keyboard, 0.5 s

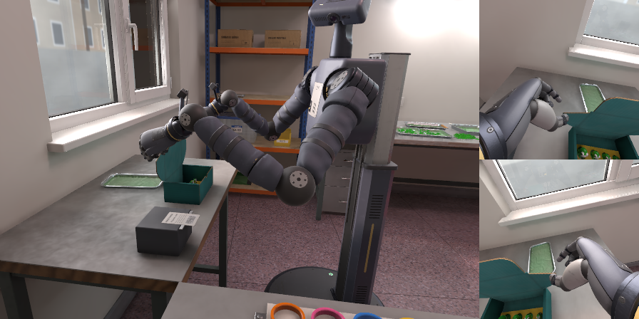R -208 268 1236, -38 69 -61, -85 -1 53, 18, tips 15 24 124, 15 69 126, 7 44 74, -10 40 66, -21 39 60. L -253 267 912, -17 71 68, 97 0 25, 17, tips 15 -24 124, 15 -69 126, 6 -43 75, -10 -41 66, -21 -39 60. Base. Camera 467, 1 30 95, 100 -2 0

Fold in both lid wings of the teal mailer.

R> a1 f1 w1 l1 L> a4 f3 s1 i1 q1
